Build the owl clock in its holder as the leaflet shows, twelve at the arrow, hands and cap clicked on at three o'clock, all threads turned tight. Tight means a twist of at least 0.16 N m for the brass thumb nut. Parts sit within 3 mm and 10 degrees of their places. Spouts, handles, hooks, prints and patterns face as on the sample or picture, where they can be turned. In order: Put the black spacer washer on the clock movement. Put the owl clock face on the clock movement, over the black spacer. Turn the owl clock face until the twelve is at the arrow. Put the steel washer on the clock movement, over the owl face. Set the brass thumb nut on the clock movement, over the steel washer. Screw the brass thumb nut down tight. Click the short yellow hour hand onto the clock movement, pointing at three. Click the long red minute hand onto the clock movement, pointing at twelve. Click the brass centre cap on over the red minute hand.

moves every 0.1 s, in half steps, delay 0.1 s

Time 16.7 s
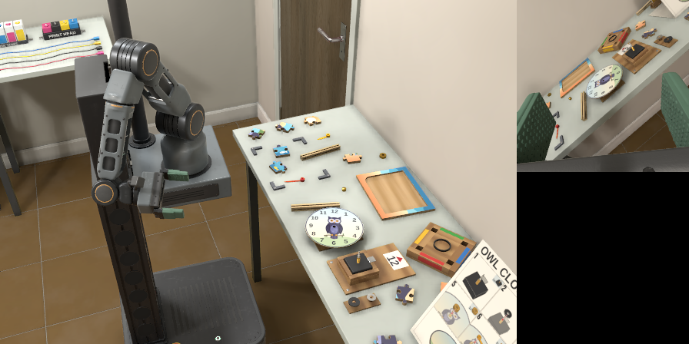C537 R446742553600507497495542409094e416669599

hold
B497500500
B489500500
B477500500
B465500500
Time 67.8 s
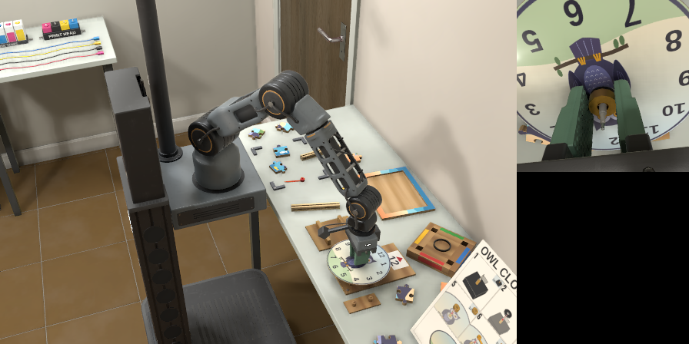C537 R558796548499600500481500598023e509687582

R500500500500538500500
R500500500500538500500
R500500500500536500500
R500500500500536500500
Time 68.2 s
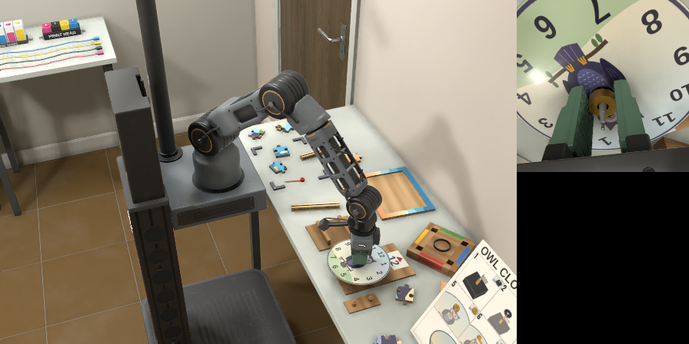C537 R558796548499600500510500600023e509687582

R500500500500498500500
hold
hold
hold
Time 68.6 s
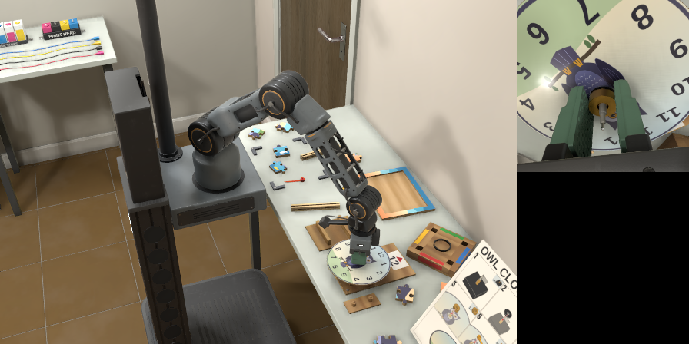C537 R558796548499600500516500599023e509687582

hold
R500500500500544500500
R500500500500590500500
R500500500500612500500
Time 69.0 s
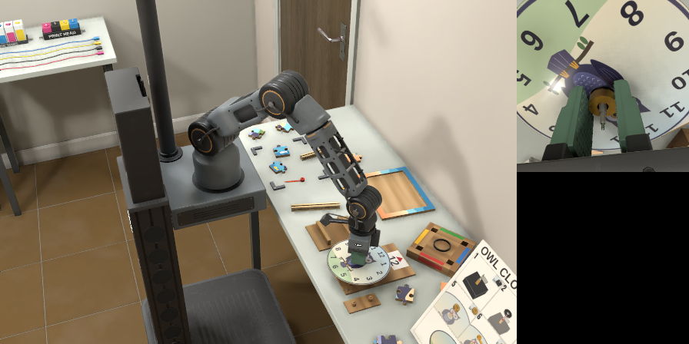C537 R558796548499600500545500589023e509687582

R500500500500614500500
R500500500500616500500
R500500500499616498500
R500500500499614498500
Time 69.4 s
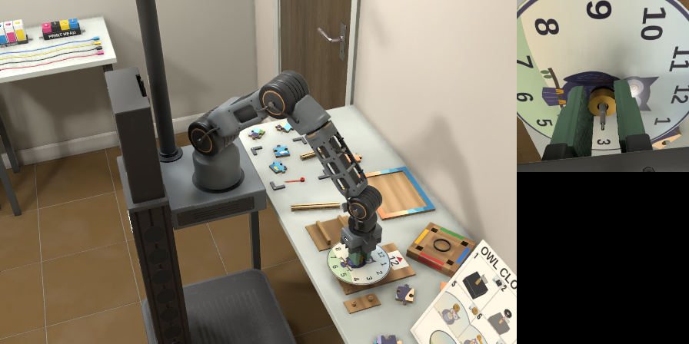C537 R558796548499600500593501537023e509687582

R500500500500614500500
R500500500500614500500
R500500500499614498500
R500500500499614498500
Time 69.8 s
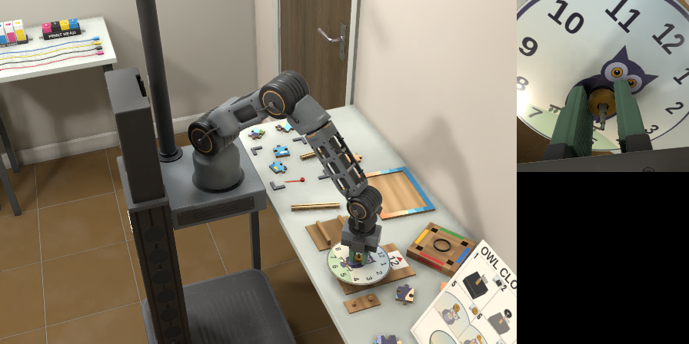C537 R558797548499600500585501448023e509687582

R500500500500614500500
R500500500500614500500
R500500500500614500500
R500500500499616498500
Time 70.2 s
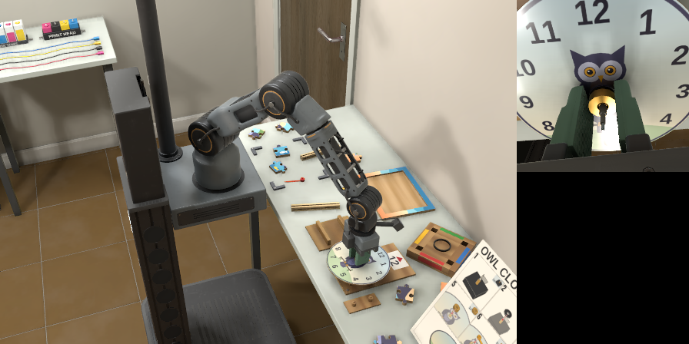C537 R558797548499600500530501405023e509687582

R500500500499610498510
R500500500500580500508
R500500500500546500500
R500500500498510501500
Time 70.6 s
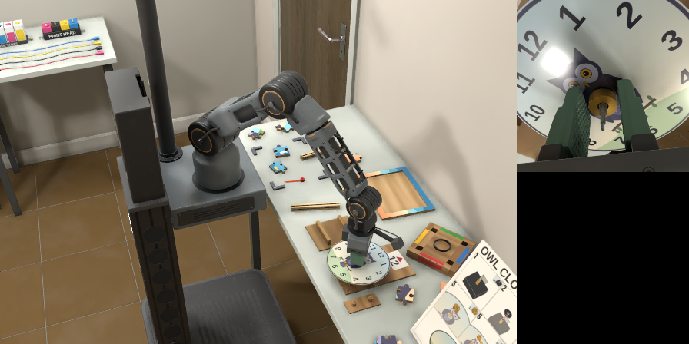C537 R558797548499600501462500408033e509687582

R500500500498478501500
R500500500500436500500
R500500500500404500500
R500500500500388500500
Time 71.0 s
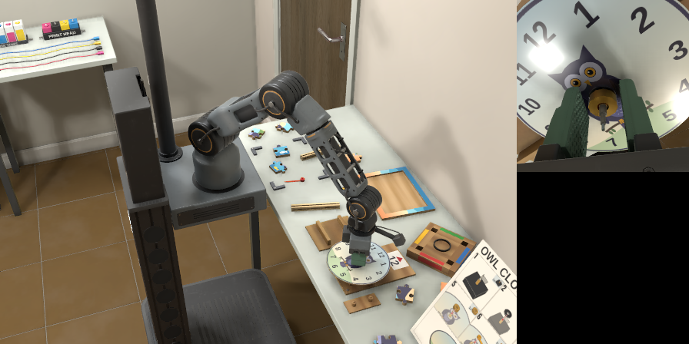C537 R557797548499600500500500400031e509687582

R500500500500386500500
R500500500501386502500
R500500500501384502500
R500500500500384500500
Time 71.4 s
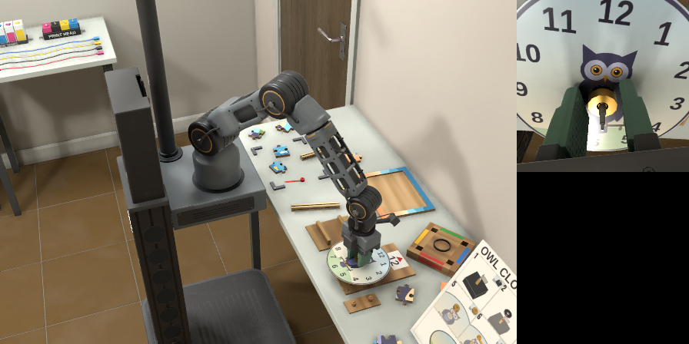C537 R558797548499600500566501425031e509687582

R500500500500386500500
R500500500500386500500
R500500500500384500500
R500500500500384500500
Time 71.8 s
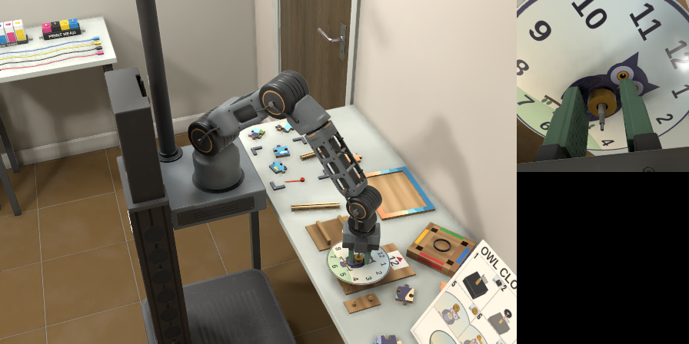C537 R558797548499600500600501499031e509687582

R500498500501386502500
R500500500501386502500
R500500500500384500500
R500500500500384500500
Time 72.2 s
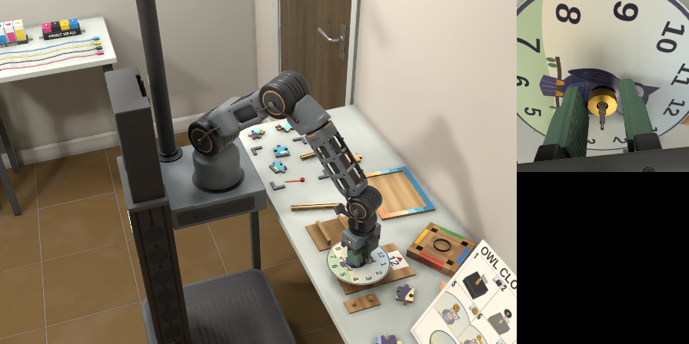C537 R558797548499600500560500580031e509687582

R500500500500386500500
R500500500500386500500
R500500500500386500500
R500500500500384500500
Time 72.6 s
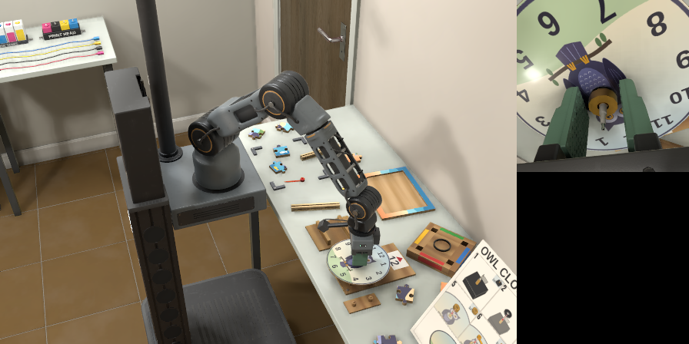C537 R557797548499600500482500598031e509687582

R500500500500384500500
R500500500500386500500
R500498500498386501500
R500500500498384501500
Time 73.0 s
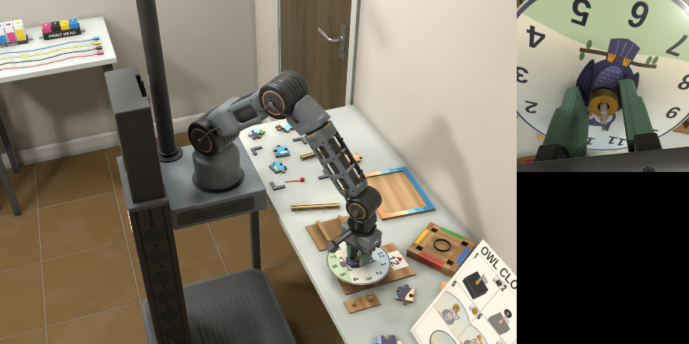C537 R557797548499600500421499562031e509687582

R500500500500384500500
R500500500501386502500
R500500500500386500500
R500500500500384500500
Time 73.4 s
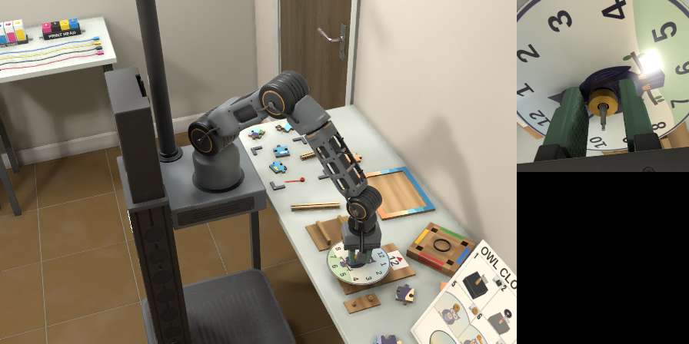C537 R558797548499600500401499483031e509687582

R500500500500392500500
R500500500500432500500
R500500500500474500500
hold
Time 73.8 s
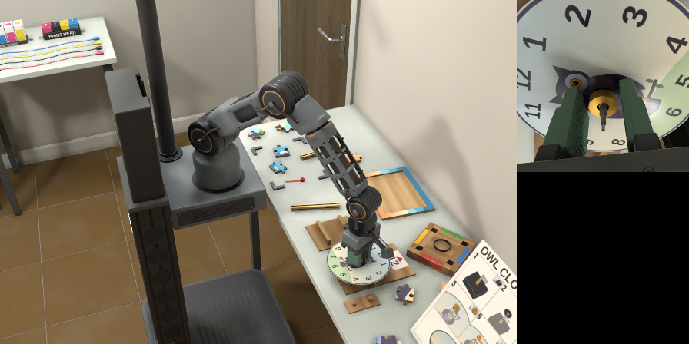C537 R558797548499600500430499429031e509687582

hold
R500500500500504500487
R500500500500514500500
R500500500500552500500
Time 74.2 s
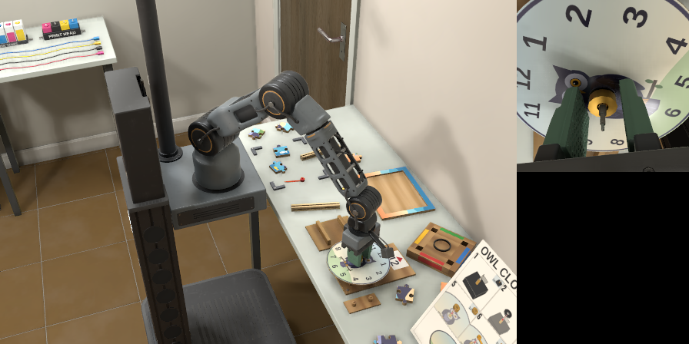C537 R558797548499600500428499430030e509687582

R500500500500590500500
R500500500500610500500
R500500500500614500500
R501500502500614500500
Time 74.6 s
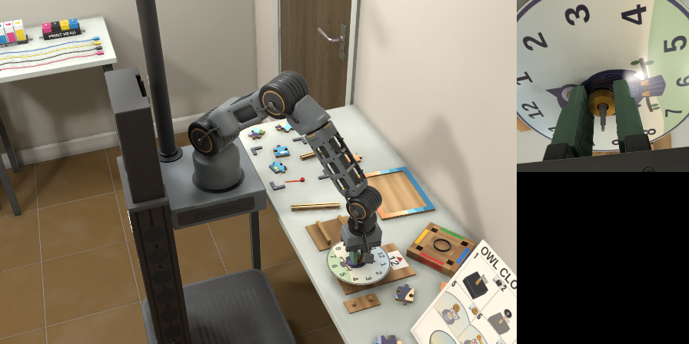C537 R557797548499600500400499497021e509687582

R501500502500614500500
R500500500500614500500
R500500500499614498500
R500500500499616498500
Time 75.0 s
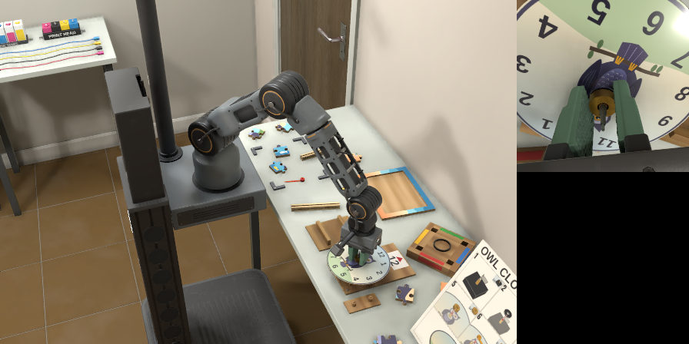C537 R557797548499600500430499571021e509687582

R500500500500616500500
R502500499500614500500
R502500499499614498500
R500500500499614498500
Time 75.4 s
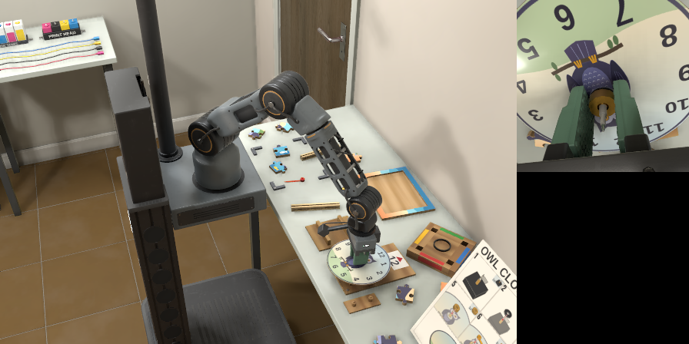C537 R557797548499600500505500600021e509687582

R500500500499614498500
R500500500500614500500
R502500499500616500500
R502500499500616500500
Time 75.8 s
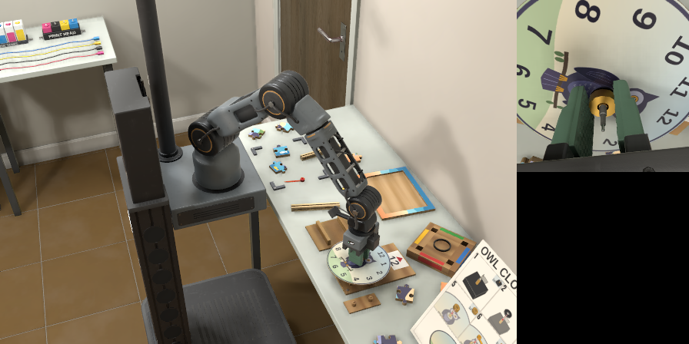C537 R558797548499600500577501563021e509687582

R500500500499610498500
R500500500499584498500
R499500498500556500500
R500500500500540500500
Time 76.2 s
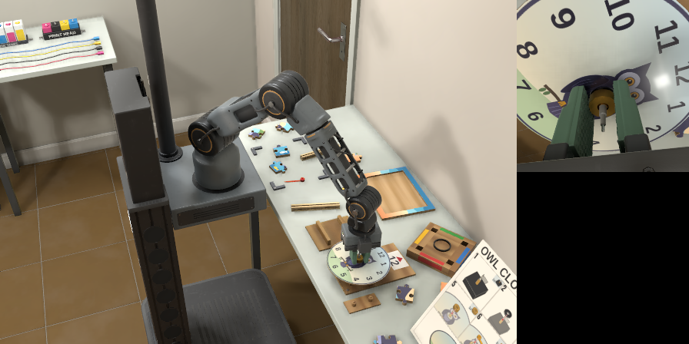C537 R558797548500600500599500510021e509687582

R500500500500538500500
R500500500500538500500
R500500500500542500500
R500500500500568500500
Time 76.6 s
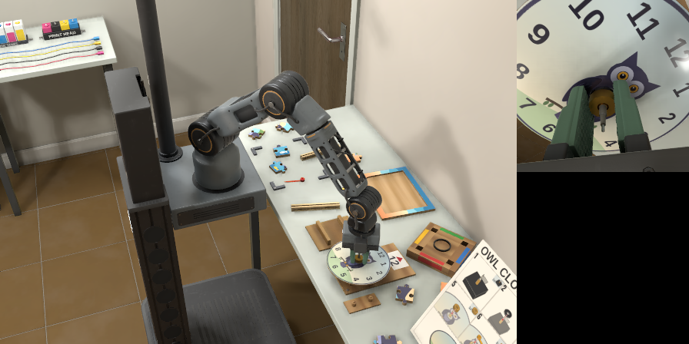C537 R558797548499600500598501482021e509687582

R500500500500596500500
R500500500500610500500
R500500500500614500500
R500500500500614500500
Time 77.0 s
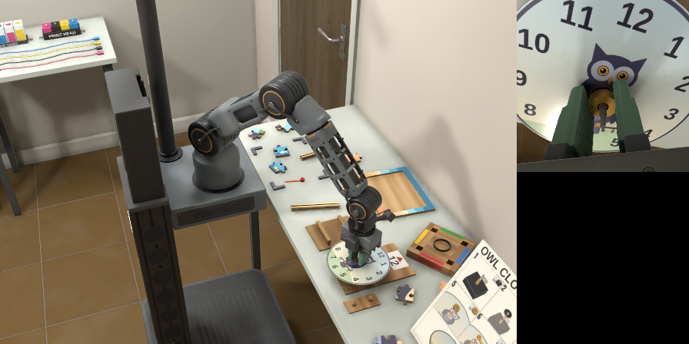C537 R558797548499600500565501424021e509687582

R500500500500614500500
R500500500500614500500
R500500500500610500510
R500500500500582500509
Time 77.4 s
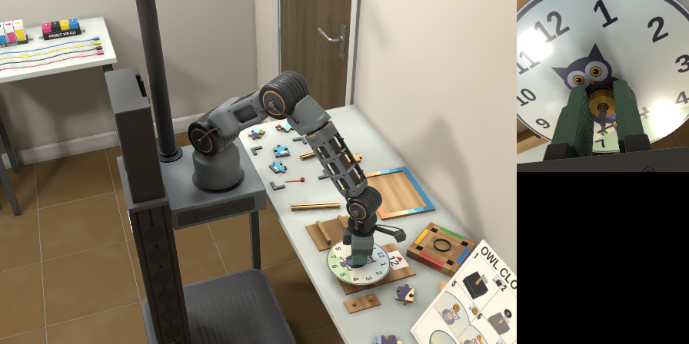C537 R558797548499600500488500401021e509687582

R500500500500546500500
R500500500500510500500
R500500500500478500500
R500500500500436500500
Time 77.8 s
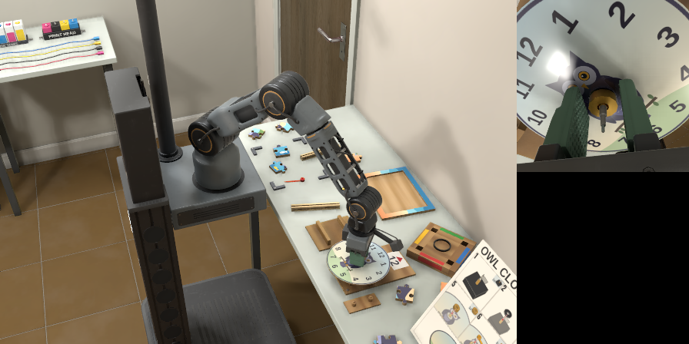C537 R558797548499600500466500406030e509687582

R500500500500404500500
R500500500500388500500
R500500500500386500500
R500500500500386500500
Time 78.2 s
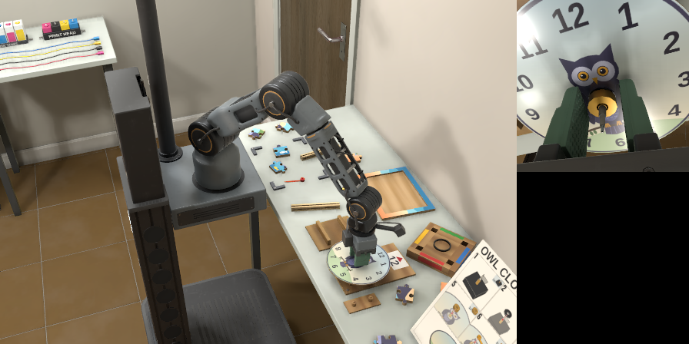C537 R558797548499600500530500405030e509687582

R500498500500384500500
R500498500500384500500
R500500500500386500500
R500500500500386500500
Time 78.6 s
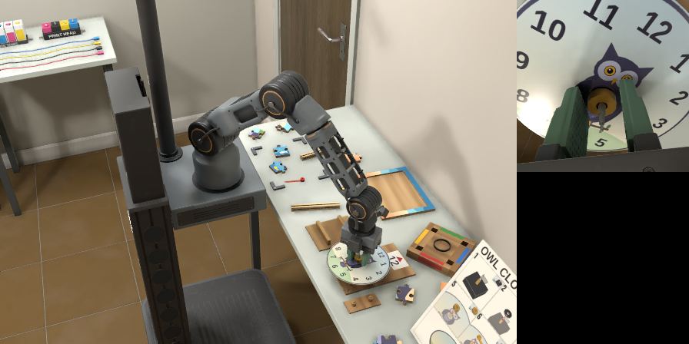C537 R558797548499600500594501467030e509687582

R500500500498384501500
R500500500498384501500
R500500500500386500500
R500500500501386502500
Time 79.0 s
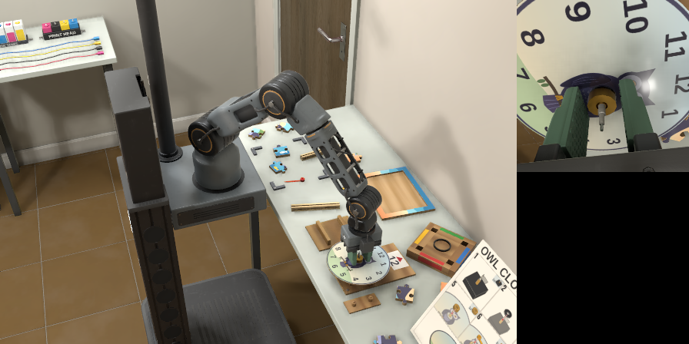C537 R558797548499600499592501539030e509687582

R500500500501386502500
R500500500500384500500
R500500500500390500500
R500500500500416500500
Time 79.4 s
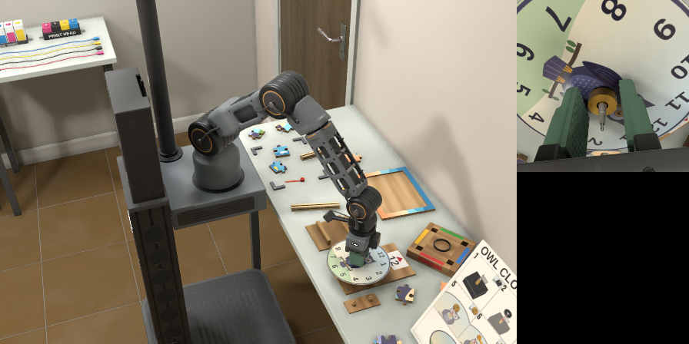C537 R558797548500600500534500594030e509687582

R500500500500444500500
R500500500500458500500
R500500500500462500500
R500500500500464500500
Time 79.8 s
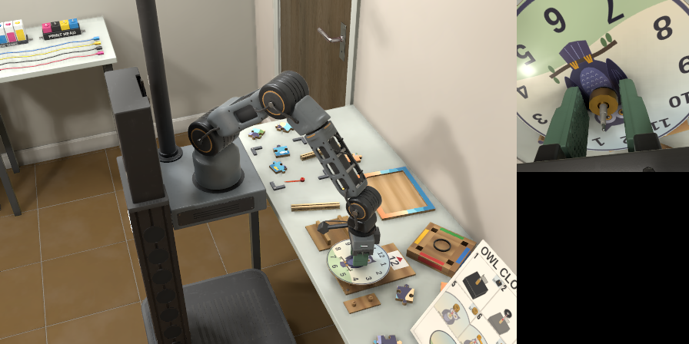C537 R558797548500600500492500600030e509687582

R500500500500458500500
R500500500500432500500
R500500500500404500500
R500500500498388501500
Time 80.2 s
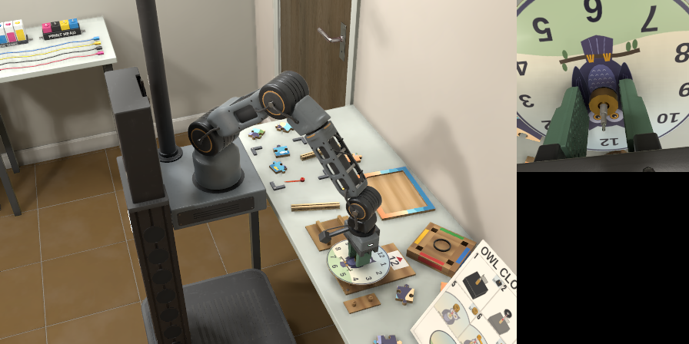C537 R558797548500600500453500588030e509687582

R500500500498384501500
R500500500500384500500
R500500500501386502500
R500498500501386502500
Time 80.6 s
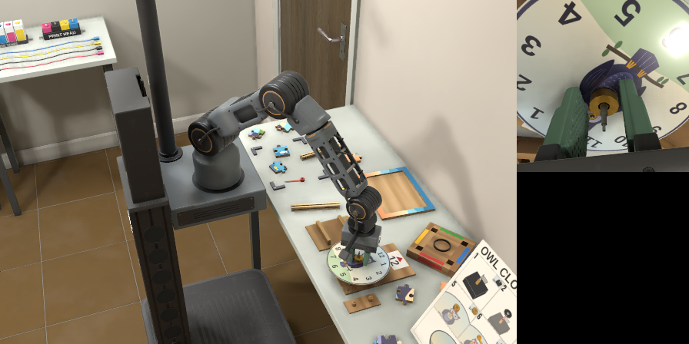C537 R558797548499600500403499525030e509687582

R501498502500386500500
R500500500500386500500
R498500501500392500500
R500500500500430500500
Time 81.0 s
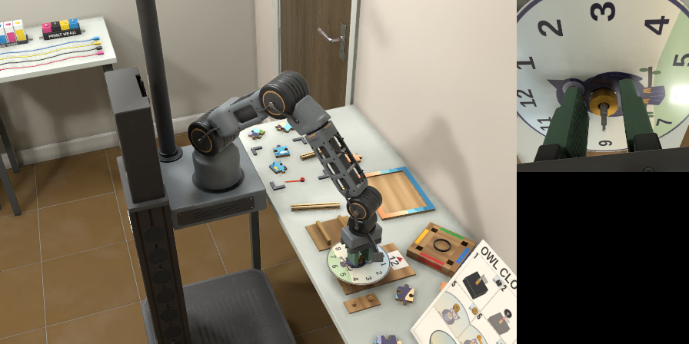C537 R558797548499600500416499446030e509687582

hold
R500500500500496500500
hold
hold
R500500500500504500487
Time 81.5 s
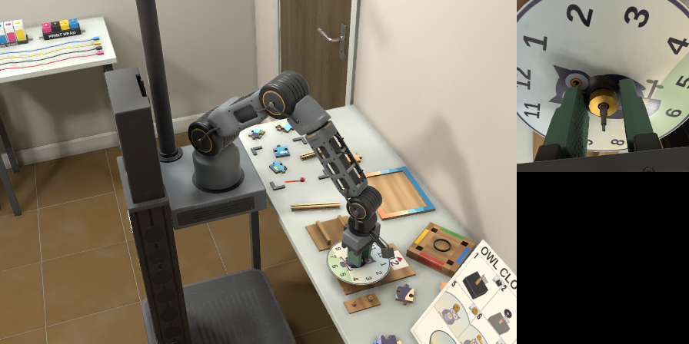C537 R558797548499600500429499429030e509687582

R500500500500514500500
R500500500500552500500
R500500500500590500500
R500500500500610500500
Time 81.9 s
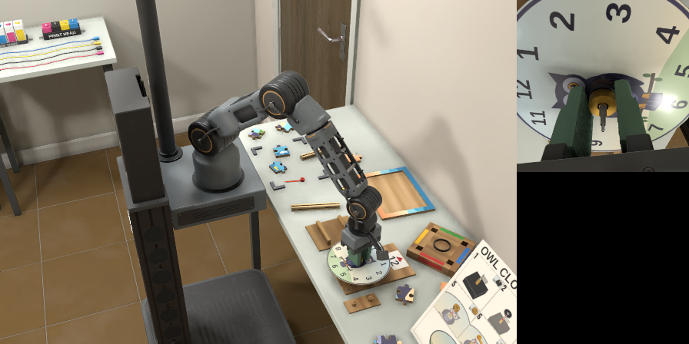C537 R558797548499600500414499449023e509687582

R500500500500614500500
R500500500500614500500
R500500500499614498500
R500500500499614498500
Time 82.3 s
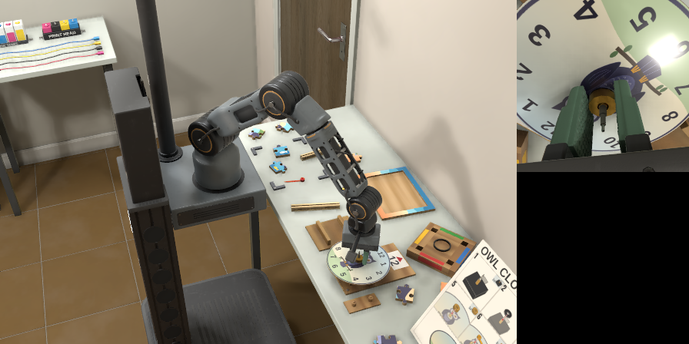C537 R557797548499600500407499538022e509687582

R500500500500614500500
R502500499500614500500
R502500499500614500500
R500500500499614498500
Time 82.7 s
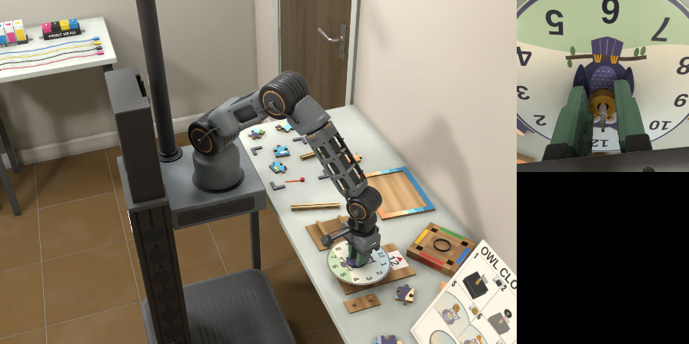C537 R558797548499600500456499590022e509687582

R500500500499614498500
R500500500500616500500
R500500500500616500500
R500500500500614500500
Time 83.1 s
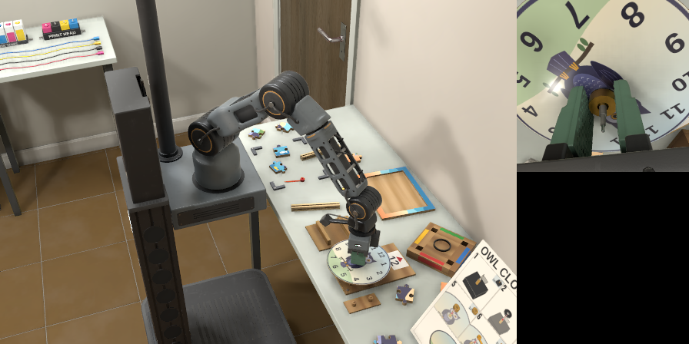C537 R557797548499600500536500593022e509687582

R500500500499608498500
R500500500499584498500
R500500500500556500500
R500500500500542500500
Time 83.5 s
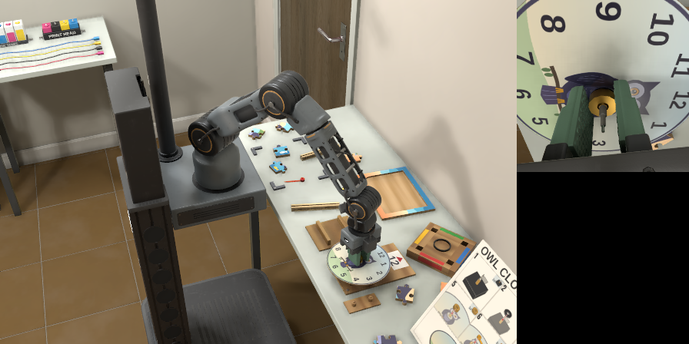C537 R557797548500600500587500550022e509687582

R500500500500538500500
R500500500500538500500
R500500500500538500500
R500500500500536500500
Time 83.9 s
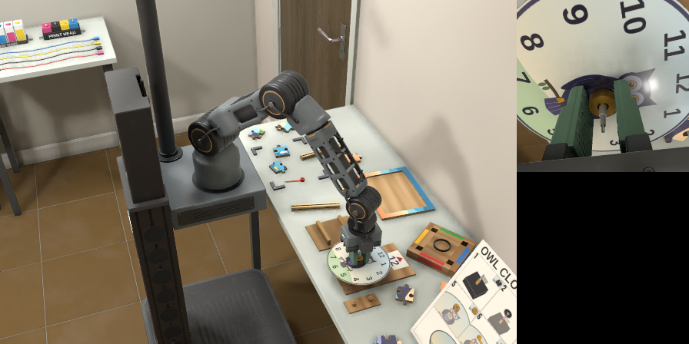C537 R557797548499600500597501523022e509687582

R500500500500536500500
R500500500500538500500
R500500500500538500500
R500500500500538500500
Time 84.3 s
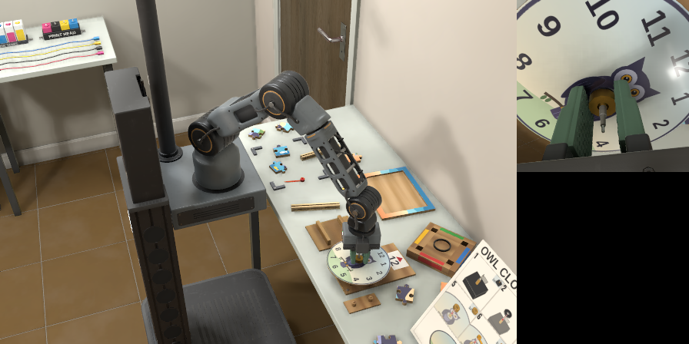C537 R558797548499600500600501496022e509687582

R500500500500542500500
R500500500500568500500
R500500500500596500500
R500500500500610500500
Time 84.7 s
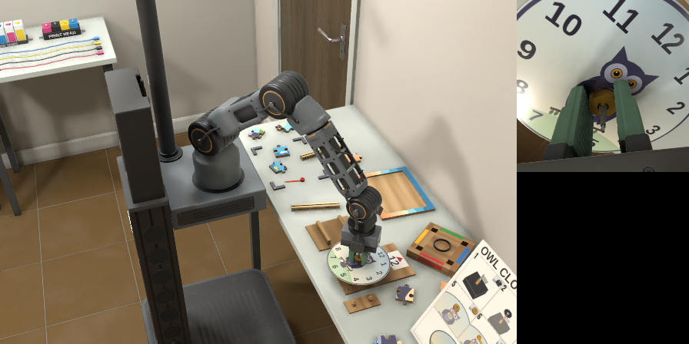C537 R558797548499600500590501456022e509687582

R500500500500614500500
R500500500500614500500
R500500500500614500500
R500500500499614498500
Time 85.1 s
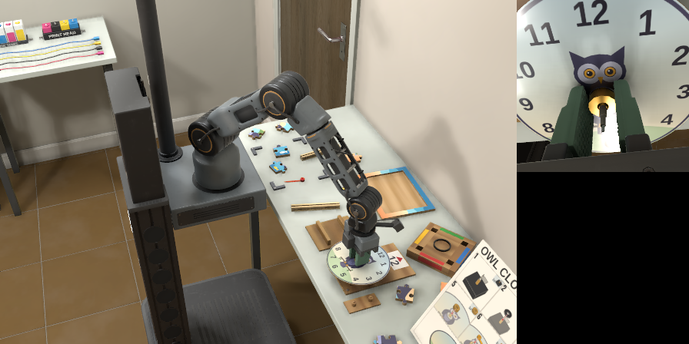C537 R558797548499600500519500402022e509687582

R500500500499610498510
R500500500500580500508
R500500500500546500500
R500500500500510500500
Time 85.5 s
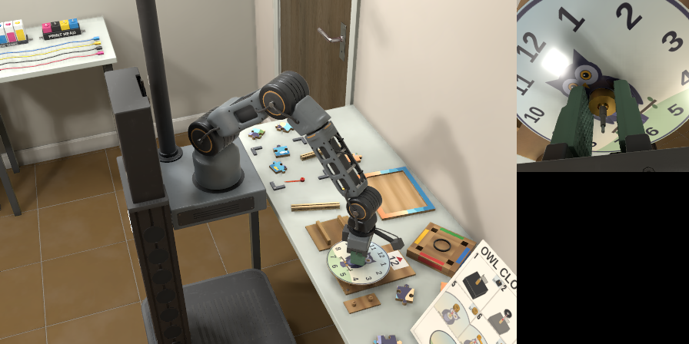C537 R558797548499600500464500407023e509687582

R500500500500478500500
R500500500500436500500
R500500500500404500500
R500500500500388500500
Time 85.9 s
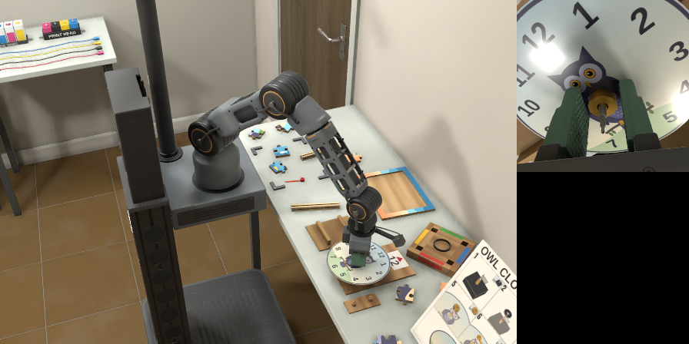C537 R558797548499600500489500401030e509687582

R500500500500386500500
R500500500500386500500
R500500500500386500500
R500500500500384500500
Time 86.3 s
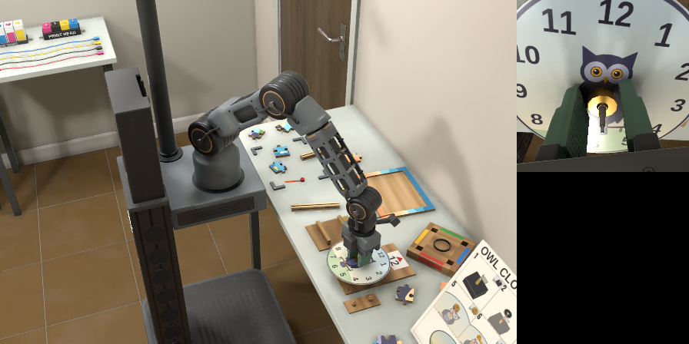C537 R558797548499600500566501425030e509687582

R500500500500384500500
R500500500498386501500
R500500500498386501500
R500500500500384500500
